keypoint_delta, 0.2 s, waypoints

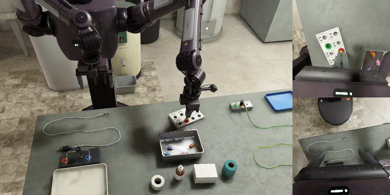R -202 720 782, 0 100 0, 100 0 7, 110. L 184 854 742, -1 100 1, 7 1 -100, 3. Camera 917, 0 71 70, 100 0 0

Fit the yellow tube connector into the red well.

R500499502500501499500501499 L500505501499500503500501494
